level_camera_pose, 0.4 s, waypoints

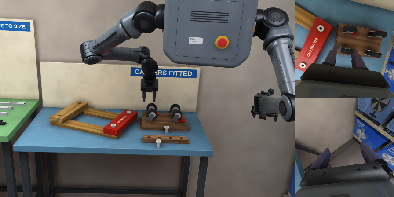R 638 602 1485, 39 65 65, 88 -4 -48, 94. L 36 587 1641, 4 95 32, 100 -4 -1, 45. Base. Camera 761, 2 34 94, 100 -5 0
R660651621539565565588496452094 L509647660504595532600496499045 B500500500

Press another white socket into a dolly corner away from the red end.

L522648652509587548599497487045 B500500499
